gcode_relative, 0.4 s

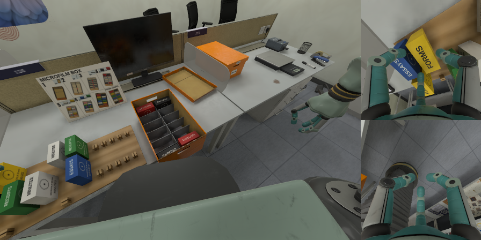R 291 -543 230, -2 1 -100, -86 -50 1, 28, tips 0 -22 147, 19 11 147, -19 11 147. L 344 714 132, -1 0 -100, 37 -93 0, 70, tips 0 43 146, 37 -22 146, -37 -22 146. Base. Head -10 52. Camera 97 -13 627, 60 -11 -79, -17 -98 0

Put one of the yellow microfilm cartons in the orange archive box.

T2 G91 G1 X0.4 Y0.7 Z-21.5 A0.0 B-0.2 C0.0 S70.5
